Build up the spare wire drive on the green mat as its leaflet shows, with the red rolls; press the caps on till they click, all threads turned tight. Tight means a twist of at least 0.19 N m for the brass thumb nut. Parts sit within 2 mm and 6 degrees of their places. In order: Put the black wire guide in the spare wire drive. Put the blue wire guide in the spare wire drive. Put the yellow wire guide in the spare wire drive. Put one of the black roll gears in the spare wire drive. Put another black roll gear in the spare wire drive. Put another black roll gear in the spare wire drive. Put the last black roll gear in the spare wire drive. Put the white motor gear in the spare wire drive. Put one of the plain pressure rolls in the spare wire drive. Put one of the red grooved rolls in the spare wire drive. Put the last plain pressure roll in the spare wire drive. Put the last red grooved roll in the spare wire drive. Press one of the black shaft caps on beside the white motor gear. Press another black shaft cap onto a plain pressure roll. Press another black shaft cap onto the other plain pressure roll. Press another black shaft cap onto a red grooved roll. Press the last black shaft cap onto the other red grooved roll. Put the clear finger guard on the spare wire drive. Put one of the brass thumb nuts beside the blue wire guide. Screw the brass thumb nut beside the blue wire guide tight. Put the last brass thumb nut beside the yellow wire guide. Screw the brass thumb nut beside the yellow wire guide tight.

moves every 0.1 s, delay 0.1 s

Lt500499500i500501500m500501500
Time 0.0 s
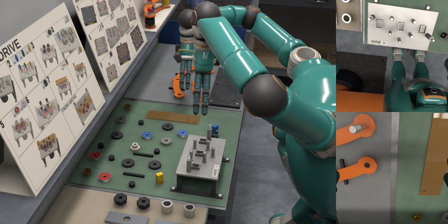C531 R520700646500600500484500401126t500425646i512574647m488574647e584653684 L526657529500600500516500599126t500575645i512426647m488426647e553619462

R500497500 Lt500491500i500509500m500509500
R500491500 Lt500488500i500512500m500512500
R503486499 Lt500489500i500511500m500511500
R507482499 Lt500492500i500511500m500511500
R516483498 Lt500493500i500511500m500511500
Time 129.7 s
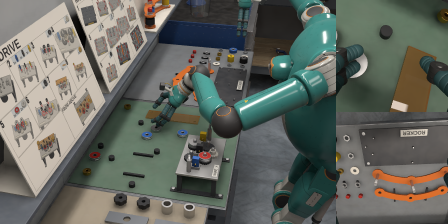C531 R579668699500600500477500403126t500425646i512574647m488574647e632633746 L492720613435575514496478598067t500541646i512460646m488452646e545679531

L502492495500486491500t500497499i500502500m500508500
L503495492500480487500t500497500i500504500m500504500
L504499490500476484500i500505500m500510500
L503500489501474483500t500499500i500501500m500501500
L503502489503473483500t500496500i500503500m500504500e495491516
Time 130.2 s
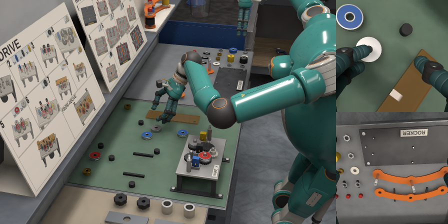C531 R579668699500600500477500403126t500425646i512574647m488574647e632633746 L493718609452587494459483590056t500536645i512466647m488460647e542677540

L503503489505472483500t500498500i500501500m500503500e496491511
L503505489507472483500m500505500e497492506
L501507489509474485500m500505500e498494500
L498506489509475487500m500501500
L494505493509478489500t500496500i500503500m500502500
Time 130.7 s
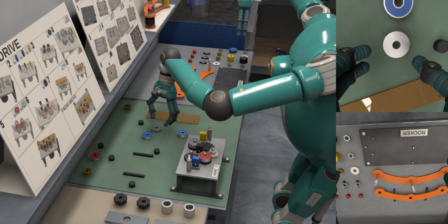C531 R579668699500600500477500403126t500425646i512574647m488574647e632633746 L495721603486599490417494555051t500534645i512467647m488465647e541673544

L491505498508482491500t500500501i500501500m500503500
L491503501506488495500t500501500
L493502501504492497500i500499500m500502500
L496501501
L499500500501499500500
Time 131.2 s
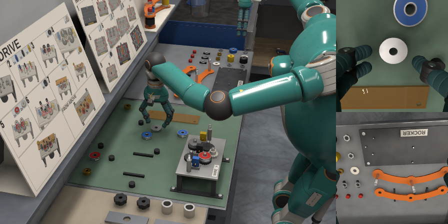C531 R579668699500600500477500403126t500425646i512574647m488574647e632633746 L491723602500600500405500531049t500534645i512468647m488467647e541674546

L500500500
hold
hold
L499502499
L498505498
L498509497
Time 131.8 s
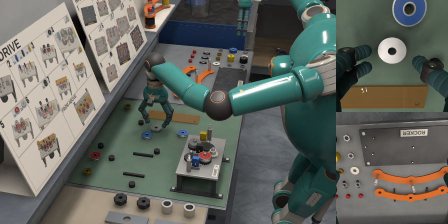C531 R579668699500600500477500403126t500425646i512574647m488574647e633633746 L491723602500600500405500531049t500534645i512468647m488467647e541674546

L499511497
L499510499
L500507500
hold
hold
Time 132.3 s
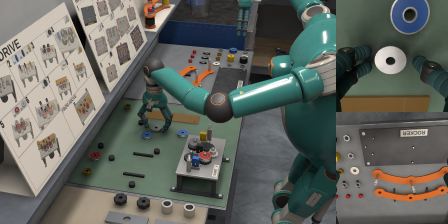C531 R579668699500600500477500403126t500425646i512574647m488574647e632633746 L490727601500600500405500531050t500534645i512468647m488467647e541676546

hold
Lt500492500i500509500m500508500
Lt500498500i500502500m500502500
Lt500494499i500504499m500504499
Lt500495500i500505500m500505500
Li500505500m500505500
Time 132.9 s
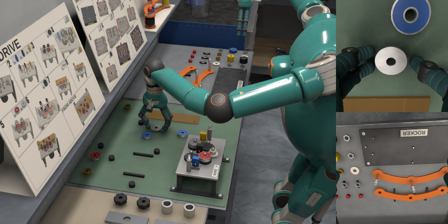C531 R579668699500600500477500403126t500425646i512574647m488574647e632633746 L490728601500600500405500531041t500530645i512472647m488471647e541676546

Lt500496500i500504500m500504500
Lt500499500i500501500m500501500
Lt500496499i500503499m500502499
Lt500492498i500506499m500505499
Li500507498m500506498
L500497500t500491497i500507498m500507498
L500492500i500508498
L503487499m500506499
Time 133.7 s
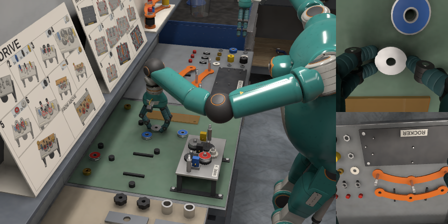C531 R579668699500600500477500403126t500425646i512574647m488574647e632633746 L490727601500600500405500531033t500525645i512476646m488475646e541676546

L510485497
L515483491
L516482481e502490472
L516478471e503480462
L517472462500500500500e506471454
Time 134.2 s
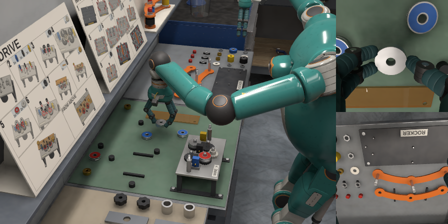C531 R579668699500600500477500403126t500425646i512574647m488574647e633633746 L496719597500600500405500531032t500525645i512476646m488475646e542673538

L517469456e510469452
L516469454e514474455
L516471452500501499500e519476456
L516474450e524472456
L517478447e529474457
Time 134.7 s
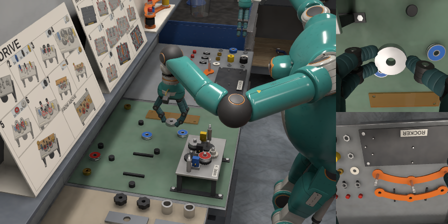C531 R579668699500600500477500403126t500425646i512574647m488574647e632633746 L505704573499600500405499531032t500525645i512476646m488475646e548658512

L518485446e533480459
L518491446
L517496447
L515499452
L513501460499500500500
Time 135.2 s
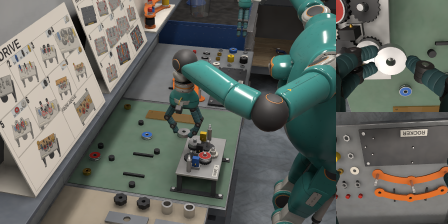C531 R579668699500600500477500403126t500425646i512574647m488574647e633632746 L515697543500600501405500531032t500525645i512476646m488475646e567646490

L509503471
L505506483
L502506492
hold
hold
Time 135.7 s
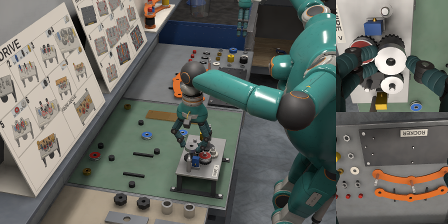C531 R579668699500600500477500403126t500425646i512574647m488574647e633632746 L519699530500600500405500531032t500525645i512476646m488475646e578641483

hold
L500500500
L500501500
L500503500
L500504501
L500504500
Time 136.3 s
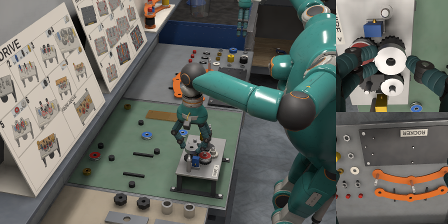C531 R579668699500600500477500403126t500425646i512574647m488574647e633632746 L519700530500600500405500531032t500525645i512476646m488475646e578641483

L500504500
L500505500
L500505500
L500503500
L500501500
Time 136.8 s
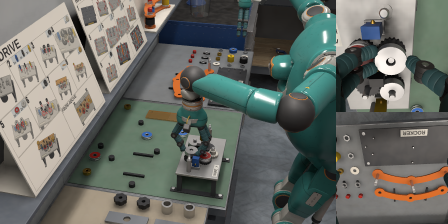C531 R579668699500600500477500403126t500425646i512574647m488574647e633632746 L519702530500600500405500531032t500525645i512476646m488475646e578642483

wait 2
Lt500494499i500506499m500505499
Lt500498500i500502500m500502500
Lt500501500i500499500m500499500
Lt500502500i500498500m500498500
Lt500503500i500497500m500496500
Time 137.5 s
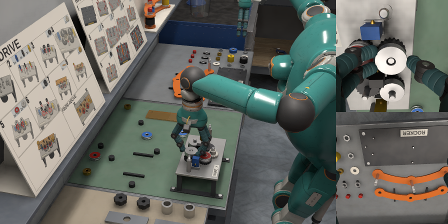C531 R579668699500600500477500403126t500425646i512574647m488574647e633632746 L519703530500600500405500531034t500526646i512475647m488475647e578642483

Li500497500m500497500
Lt500502500
hold
Lt500501500
L500496500t500501500
L500493500
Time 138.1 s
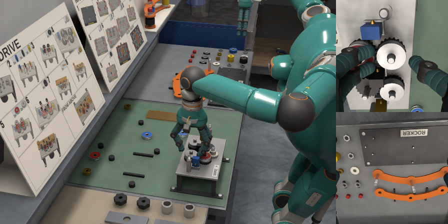C531 R579668699500600500477500403126t500425646i512574647m488574647e633632746 L519702530500600500405500531041t500529645i512471647m488471647e578642483

L500491500
L500492500
L500495500
L500498500
hold
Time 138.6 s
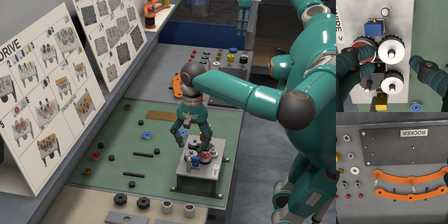C531 R579668699500600500477500403126t500425646i512574647m488574647e633632746 L519699530500600500405500531042t500530645i512471647m488471647e578641483

hold
L498495501500502501500t500504500i500496500m500496500
L494490503499504501500t500512500i500487500m500487500
L485491509497507502500t500516500i500483500m500483500
L474495515495512505500t500513500
L465499521492520509500
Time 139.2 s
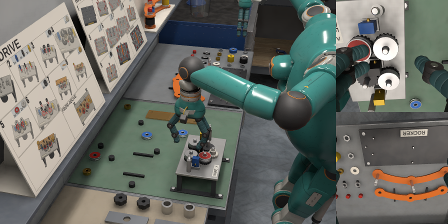C531 R579668699500600500477500403126t500425646i512574647m488574647e633632746 L516695531498600498407499537061t500540646i512461647m488461647e575642485

L459501524490527512500
L459504524491529514500
L461506522492530516500
L463510520494531517500
L464513519496531517500
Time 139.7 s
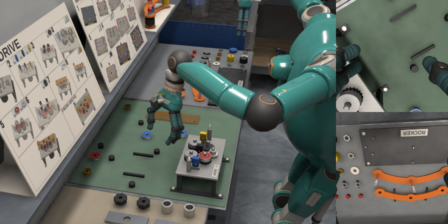C531 R579668699500600500477500403126t500425646i512574647m488574647e633632746 L494696543472595490437490577076t500547646i512454647m488454647e561650495

L463517518498531518500
L461520519500531518500e502513497
L457522519502530518500e500516501
L452523518504527516500
L447521517504519511500
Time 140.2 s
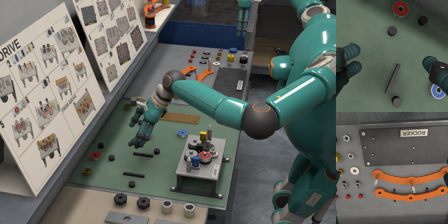C531 R579668699500600500477500403126t500425646i512574647m488574647e632633746 L472706555443581513494481598076t500547646i512454647m488454647e560658497

L447524515503510505500
L450518513
L458514510
L471510506
L483507503
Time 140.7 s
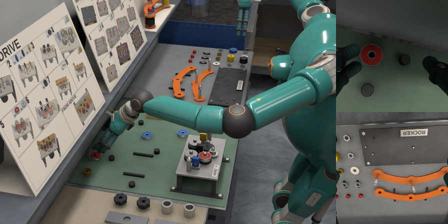C531 R579668699500600500477500403126t500425646i512574647m488574647e633632746 L445715564439575527515478596076t500547646i512454647m488454647e548668516

L492503501
hold
hold
L500501499
L500501500
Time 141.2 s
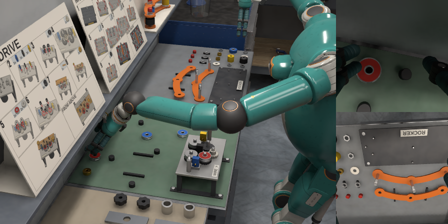C531 R579668699500600500477500403126t500425646i512574647m488574647e633632746 L440717565438574527515478596076t500547646i512454647m488454647e546669521

L500502503
L501504507
L501507510
L501509510
L500510506
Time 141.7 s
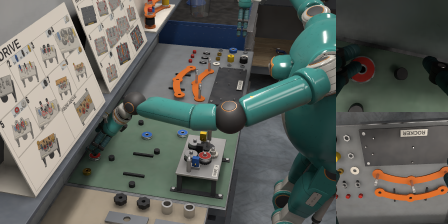C531 R579668699500600500477500403126t500425646i512574647m488574647e633632746 L440719568438574527515478596076t500547646i512454647m488454647e545670522

L500509502
hold
L501503500
L500503500
hold
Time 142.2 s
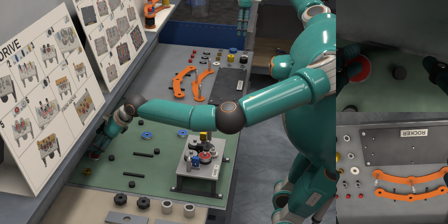C531 R579668699500600500477500403126t500425646i512574647m488574647e633632746 L441722569438574526514478596075t500547646i512454647m488455646e545671524

L500502499m500498500
L501502498
L503501495
L507501489
L510501484m500496501
L513502480500500500500m500494501
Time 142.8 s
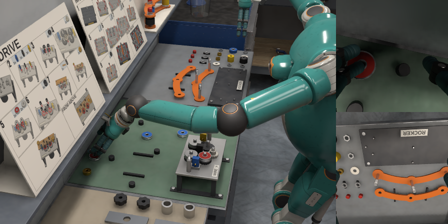C531 R579668699500600500477500403126t500425646i512574647m488574647e633633746 L442721566438574527515478596074t500547646i512454647m488458646e546671521

L515502478m500493501
L517502479m500491500
L519502483
L523502488m500490499
L526502493
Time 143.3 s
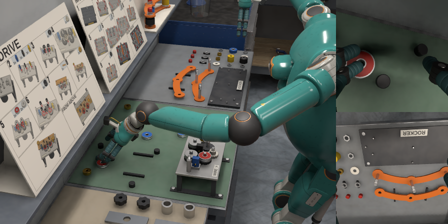C531 R579668699500600500477500403126t500425646i512574647m488574647e633632746 L451721557437573527515478596075t500547646i512454647m488455647e553670508

L527502497
L529503499
L529502500500499499500
L529502501m500499500
L529502501m500501500
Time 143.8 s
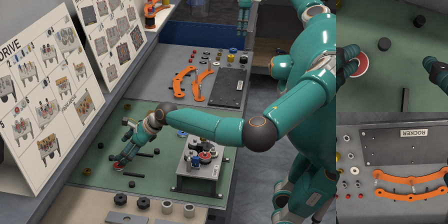C531 R579668699500600500477500403126t500425646i512574647m488574647e633632746 L466721556437573526515478596078t500547646i512454647m488449646e561667497

L528502501m500502500
L525502501m500503501
L521502500m500503501
L515501500m500503501
L509501500m500503500
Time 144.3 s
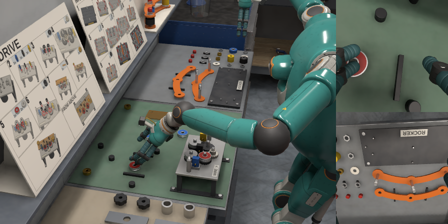C531 R579668699500600500477500403126t500425646i512574647m488574647e633632746 L478721557438573526515478596077t500547646i512454647m488452647e568665490

L504501501
hold
Lm500502500
hold
L500499500t500497500i500504500m500501500
L500495500500498499500t500489500i500512500m500499500
L501490500499494498500
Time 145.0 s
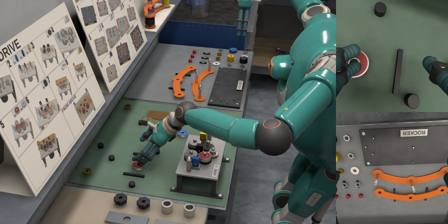C531 R579668699500600500477500403126t500425646i512574647m488574647e633632746 L480721557438574527515478596076t500547646i512455647m488454647e569664490

L501485501498486495500t500499500i500500499m500501500
L501482500498478491500t500497499i500502499m500508499
L503484496499472488500t500497500i500504500m500503500
L506489490499468486500t500495500i500505500m500509500
L507496488500467486500t500496500i500504500m500505500
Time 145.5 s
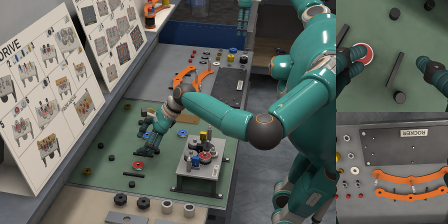C531 R579668699500600500477500403126t500425646i512574647m488574647e633632746 L481714555443582506481480596060t500537645i512464646m488458646e563663495

L507502487502467486500t500498500m500505500
L506506488504466486500i500501500m500505500
L506508489506467487500m500505500
L505510489508467488500t500497500i500502500m500502500
L502511489509467489500t500493499i500505499m500503499
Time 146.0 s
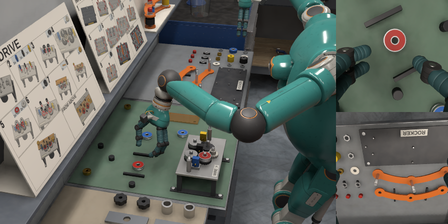C531 R579668699500600500477500403126t500425646i512574647m488574647e633632746 L485715548471594483424488564051t500534645i512467646m488465647e555665505

L495511492510467490500t500501500i500500501m500502500
L489511496511468492500t500502500i500499500
L485510500510471494500
L484507502509475496500i500499500
L486503502507482498500
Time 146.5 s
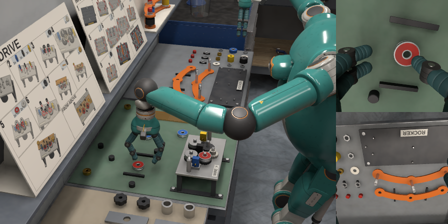C531 R579668699500600500477500403126t500425646i512574647m488574647e633632746 L482721545497600493400498507048t500533645i512468646m488468647e550668513

L491503501504490499500
L495501501502496500500
hold
L500500500
hold
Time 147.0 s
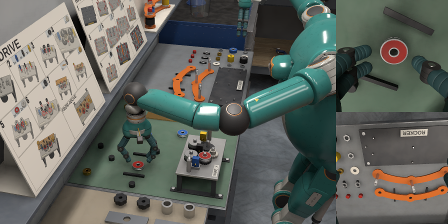C531 R579668699500600500477500403126t500425646i512574647m488574647e633632746 L477722546500600500401500488048t500533645i512468647m488468647e547669518

L500501499
L499503499
L498505499
L498509499
L498512498
L499512499
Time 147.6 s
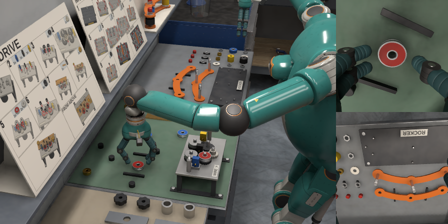C531 R579668699500600500477500403126t500425646i512574647m488574647e633632746 L477724545500600500401500488048t500533645i512468647m488468647e547669519

L499508500500499500500
hold
hold
hold
Lt500492500i500508500m500508500
Lt500498500i500502500m500502500
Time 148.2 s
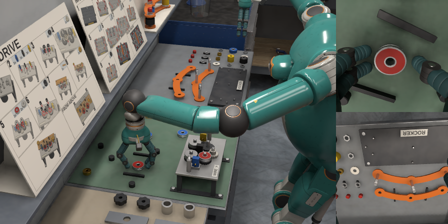C531 R579668699500600500477500403126t500425646i512574647m488574647e633632746 L476728545500600500401500487048t500533645i512468647m488468647e547671519

Lt500495499i500504499m500504499
Lt500496500i500505500m500505500
Li500505500m500505500
Lt500497501
Lt500499500i500501500m500501500
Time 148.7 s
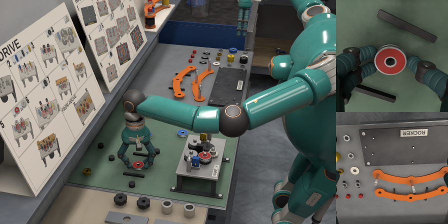C531 R579668699500600500477500403126t500425646i512574647m488574647e633632746 L477728545500600500401500487035t500526645i512474647m488474647e547671519

Lt500496499i500503499m500503499
Lt500493498i500505499m500505499
Lt500492497i500506498m500506498
L500497500t500492497i500507498m500508498
L500491500t500492498
L505486499
L514484497
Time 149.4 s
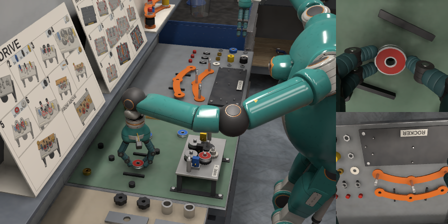C531 R579668699500600500477500403126t500425646i512574647m488574647e633633746 L477725545500600500401500487032t500525645i512475646m488475646e547670519

L525482494
L535477494
L542470495
L544462497500501500500
L545460499e521473470
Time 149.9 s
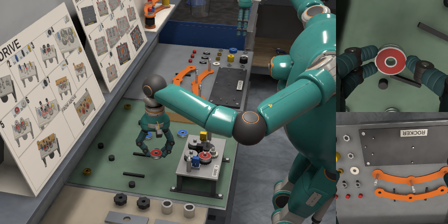C531 R579668699500600500477500403126t500425646i512574647m488574647e633632746 L494712543499600500401499487032t500525645i512476646m488475646e555667504

L547462500500500499500e522466472
L550470500e526465473
L553480500500500499500
L550490500
L542498500
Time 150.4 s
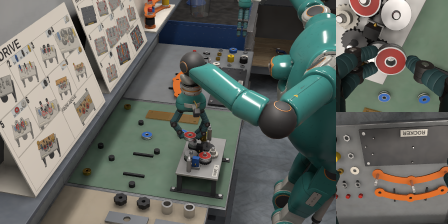C531 R579668699500600500477500403126t500425646i512574647m488574647e633632746 L521697542499600500401499488032t500525645i512476646m488475646e570650488

L530503501
L517506501
L508506500
hold
hold
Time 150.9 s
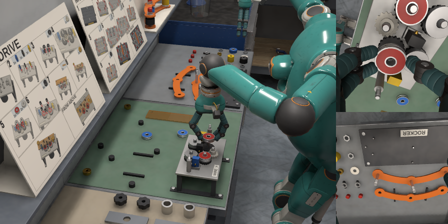C531 R579668699500600500477500403126t500425646i512574647m488574647e633632746 L533699543500600500401500488032t500525645i512476646m488475646e578645483

hold
L500501500
L500502500
L500503501
L500504501
L500504500
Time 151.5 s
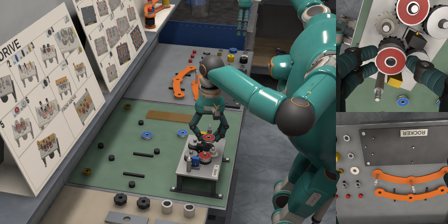C531 R579668699500600500477500403126t500425646i512574647m488574647e633632746 L533700543500600500401500488032t500525645i512476646m488475646e578645483

L500504500
L500504500
L500505500
L500503500
L500501500
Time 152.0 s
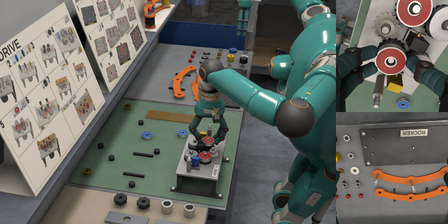C531 R579668699500600500477500403126t500425646i512574647m488574647e633632746 L533702543500600501401500488032t500525645i512476646m488475646e578646483

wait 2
L500500500t500496499i500503500m500503500
Lt500499500i500501500m500501500
Lt500502500i500499500m500499500
Lt500503500i500497500m500497500
Lt500503500
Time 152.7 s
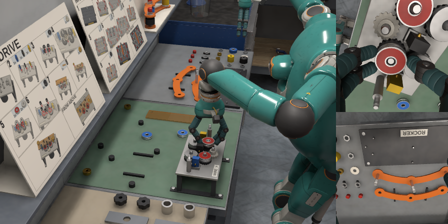C531 R579668699500600500477500403126t500425646i512574647m488574647e633632746 L533703543500600501401500488035t500527646i512474647m488474647e578646483

Lt500503500
Li500498500m500498500
hold
L500497500
L500492500
L498487501
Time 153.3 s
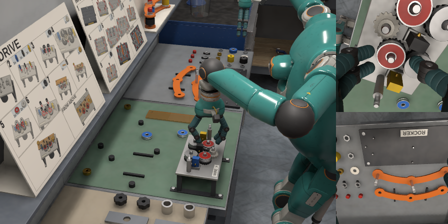C531 R579668699500600500477500403126t500425646i512574647m488574647e633632746 L533702543500600500401500488042t500530645i512471647m488471647e578646483

L495484503
L488487507500501499500
L478493512500502499500
L467500517500503499500
L460505522500504499500
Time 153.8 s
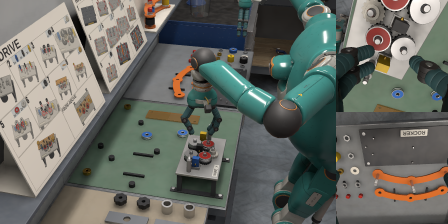C531 R579668699500600500477500403126t500425646i512574647m488574647e633632746 L525695547501600501401501490042t500530645i512471647m488471647e572649487

L457513524500505499500e465511533
L457522524500506499500e469509533
L459530522500506499500
L462537520500505499500
L466537518500504500500
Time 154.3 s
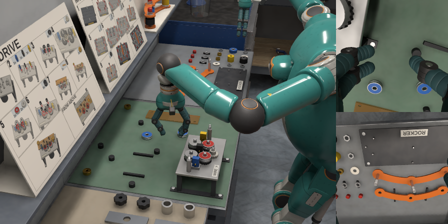C531 R579668699500600500477500403126t500425646i512574647m488574647e632633746 L503707559505600500400505500042t500530645i512471647m488471647e554658504

L473534515500504500500
L481527510
L490519505500501501500
L496511501
L499505500
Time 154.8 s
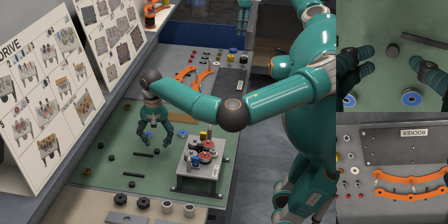C531 R579668699500600500477500403126t500425646i512574647m488574647e633633746 L492721565505600499400505505042t500530645i512471647m488471647e547665518

hold
hold
Lt500496500i500504500m500504500
Lt500495500i500505500m500505500
Lt500495500i500505500m500505500
Lt500498500i500501500m500501500
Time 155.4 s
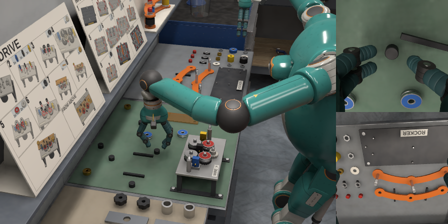C531 R579668699500600500477500403126t500425646i512574647m488574647e633633746 L492722565505600500400505505035t500526645i512475647m488474647e547666518

Lt500496499i500503499m500503499
Lt500498500i500503500m500503500
Lt500498500i500502500m500502500
Lt500495499i500504499m500504499
Lt500499500i500501500m500501500
L499502501t500501500
L499506501i500499501
